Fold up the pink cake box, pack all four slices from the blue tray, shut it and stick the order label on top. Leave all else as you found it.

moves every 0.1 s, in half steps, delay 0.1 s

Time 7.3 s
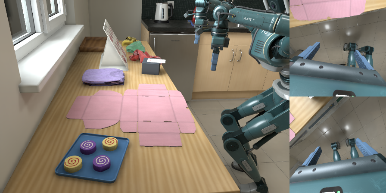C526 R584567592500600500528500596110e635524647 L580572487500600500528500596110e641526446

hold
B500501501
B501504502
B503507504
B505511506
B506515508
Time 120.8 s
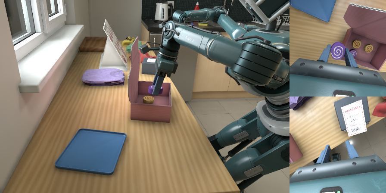C526 R538584573476597505522500598050e615530611 L514582440475597499499501600042e564533372

L528532627502508498500e437470587
L524534628502508498500e438476600
L523532624502508500500e443484605
L523532622502508500500e452490607
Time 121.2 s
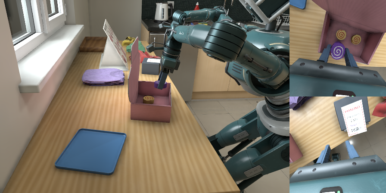C526 R538584573476597505522500598050e614530611 L520588466476597500504501600042e551525391

L519528604502506500500e463496594
L514520573502506500500e478502566
L507512541e490502537
L504504518
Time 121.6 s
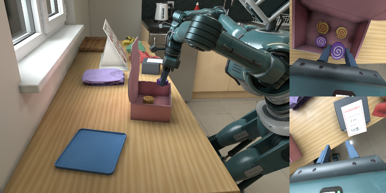C526 R538584573476597505522500598050e615530611 L524593486475597502509501600042e543524410

hold
hold
hold
L500524500
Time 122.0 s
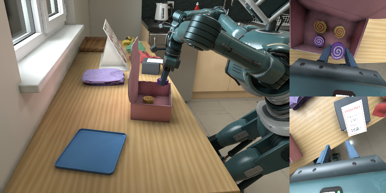C526 R538584573476597505522500598050e615530611 L524593487475597502509500600042e542524412

L500550500
L500570500
L500578500
L502572500
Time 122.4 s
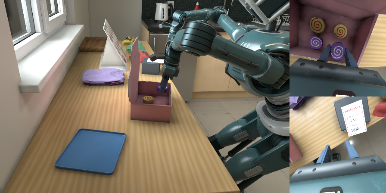C526 R538584573476597505522500598050e615530611 L524605487475597502509500600042e540528413

L502560500e489526515
L500542500e493516514
L500524500e496512509
L500510500e498504502
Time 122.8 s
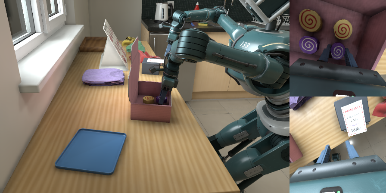C526 R538584573476597505522500598050e615530611 L524617487475597502509500600042e537535416

hold
hold
hold
L500500500500500498519
hold
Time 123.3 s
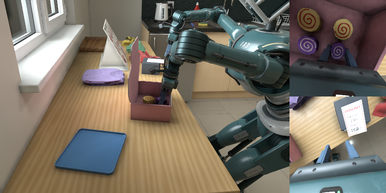C526 R538584573476597505522500598050e615530611 L524617487476597502509500600045e537535416

hold
hold
hold
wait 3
L500476500
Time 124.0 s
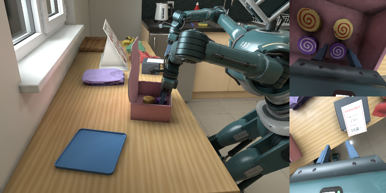C526 R538584573476597505522500598050e615530611 L524617487476597502509500600061e537535416

L500434500
L498406500
L500400500e521452485
L496420491
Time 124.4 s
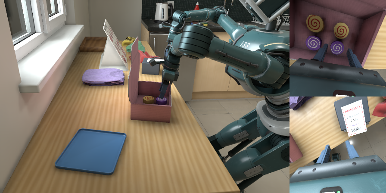C526 R538584573476597505522500598050e615530611 L524602487476597502509500600061e541527413

L488454474500502500500
L475476444500506502500
L463474414500510502500
L455468395500512500500e540510401
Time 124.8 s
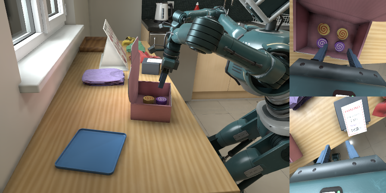C526 R538584573476597505522500598050e615530611 L521593481476597503511500599061e543525405

L453466389500512500500e547512406
L461472406498510500500
L471480433498506500500
L484488463498504500500
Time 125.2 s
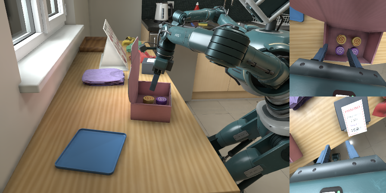C526 R538584573476597505522500598050e615530611 L512586458476597505520500598061e553529385

L493494485
hold
hold
hold
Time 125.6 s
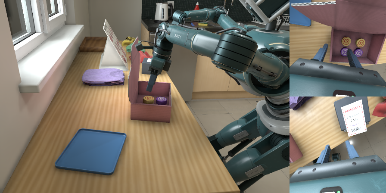C526 R538584573476597505522500598050e615530611 L510584453477597505522500598061e555530382

B497502504
B488509513
B477517525
L503500495 B469523533
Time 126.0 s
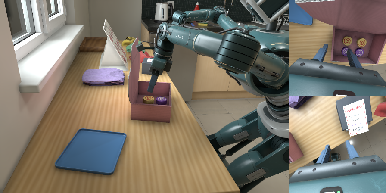C526 R538585568476597504519501598050e614530605 L513584447477597504519501598061e562530375

B467524535
B472520530
B482513520
L498500504500500500500
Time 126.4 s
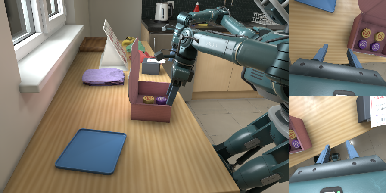C526 R542584545476597502509500600050e613530592 L529584423476597502509500600061e582530357

hold
hold
hold
hold
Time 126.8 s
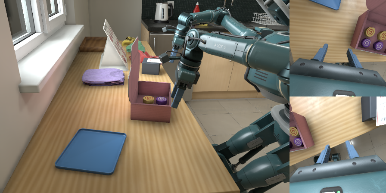C526 R541584545476597502509500600050e613530592 L529584423476597502509500600061e582530358

hold
R498498498496510496500 L502498502505492494478
R493492493491522493500 L504496504513484485500
R487488487485538487500 L505492508524472472500
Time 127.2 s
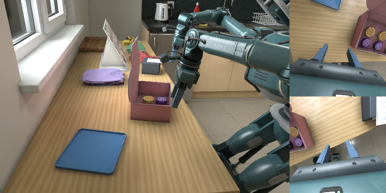C526 R541584545477597501512502599050e612530592 L529584423478597503506498600061e582530358

R482482481481552484500 L505486514531462461500
R478478476478560482500 L502478518536456457500
R475476472474564480500e465480471 L500470522538454455500
R471474470474566480500 L496464522538454455500
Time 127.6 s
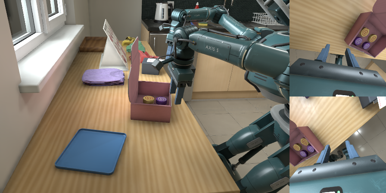C526 R538580541488599495547511588050e606527587 L530581426500598522477479595046e581532358

R469472469474564480500 L490458525538454455500
R467472467474564480500 L482454526538454455500
R463470467474566478500 L476450524538454453500e492510505
R459468467474564480500 L470444523538454455500e492516503
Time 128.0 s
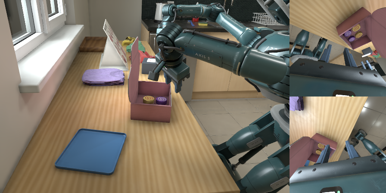C526 R530574533498597477588513546050e597524580 L528571432520580556433470568039e578536359

R455466468476562480500 L462438519538452455500e490538499
R445468471478556482500 L453438516540452454500e486552499
R431472474483546487500 L447440513538456457500e484556503
R420478483489528493500 L439448513533462463500e479550514
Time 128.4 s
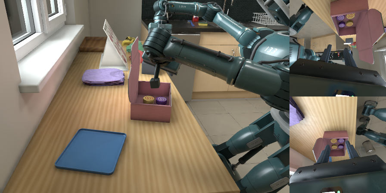C526 R519566526498592461600503501050e589524571 L519557436518553583406484531039e575546359

R415484491496512496500 L429460516525468470500e469540531
R427490496 L414474526516478481500e453530560
R448494499500502500500 L405490536509490491500e434518598
R472496500 L419500539504496498500e441504604
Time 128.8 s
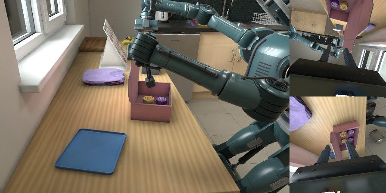C526 R502563524497591458600499492050e576527554 L502550441509535593400499509039e565552373

R490500501500500502500 L444504529e459496586
L473500514
L491500507
hold
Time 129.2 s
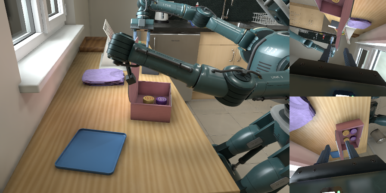C526 R500563524497591458600500491050e575528553 L492550446508534594400500509039e559552385

L500502500500500500500
hold
hold
R499514492500500500472 L502506520500500500482
